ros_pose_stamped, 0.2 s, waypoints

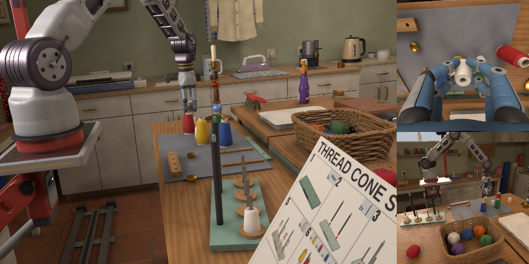R 624 480 156, 1 1 -100, 1 100 1, 9, tips 19 -12 146, 18 13 146, -18 13 146, -18 -11 146. Base. Camera 487 -947 458, 11 96 -27, 99 -14 -8
pose: {position: {x: 0.6245, y: 0.4803, z: 0.1559}, orientation: {x: 0.005, y: 1.000, z: 0.004, w: 0.004}}
gripper: {position: 0.0091}
thumb: {thumb_x: 0.0186, thumb_y: -0.0117, thumb_z: 0.1457}
index: {index_x: 0.0184, index_y: 0.0134, index_z: 0.1458}
middle: {middle_x: -0.0184, middle_y: 0.0126, middle_z: 0.1456}
ring: {ring_x: -0.0184, ring_y: -0.0109, ring_z: 0.1461}
base: {forward: 0.0000, left: 0.0000, turn_left: 0.000}

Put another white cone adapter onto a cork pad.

pose: {position: {x: 0.6641, y: 0.3684, z: 0.1714}, orientation: {x: 0.237, y: 0.971, z: 0.001, w: 0.002}}
gripper: {position: 0.0000}
thumb: {thumb_x: 0.0183, thumb_y: -0.0049, thumb_z: 0.1431}
index: {index_x: 0.0184, index_y: 0.0034, index_z: 0.1417}
middle: {middle_x: -0.0184, middle_y: 0.0022, middle_z: 0.1417}
ring: {ring_x: -0.0184, ring_y: 0.0005, ring_z: 0.1413}
base: {forward: 0.0000, left: -0.0005, turn_left: 0.000}
